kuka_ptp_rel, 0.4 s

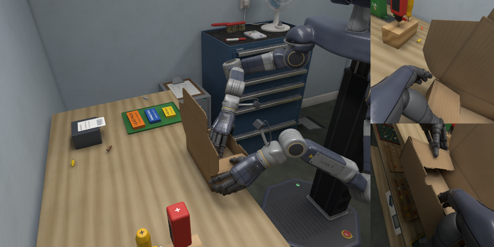R joints 43 70 -88 103 57 -59 20, 494 -59 814, 4 2 -100, 75 66 5, 96, tips 16 -12 123, 21 105 124, 4 107 126, -13 106 122, -28 105 102. L joints 42 39 -55 101 29 -65 80, 595 122 871, 34 -72 -61, -84 -52 15, 96, tips 13 11 123, 22 -105 125, 4 -106 125, -13 -107 122, -28 -104 102. Torso joints 462. Base. Camera 895 701 1480, -25 -80 -54, -94 33 -6

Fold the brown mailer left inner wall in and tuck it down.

R: PTP_REL {A1 0.03, A2 0.06, A3 0.05, A4 0.13, A5 0.01, A6 -0.08, A7 0.08}
L: PTP_REL {A1 -4.64, A2 4.27, A3 -5.86, A4 4.97, A5 -13.80, A6 -13.93, A7 6.18}
L: SET_thumb({thumb_x 1.3, thumb_y 1.1, thumb_z -0.7})
L: SET_index({index_x -0.6, index_y -1.2, index_z 0.0})
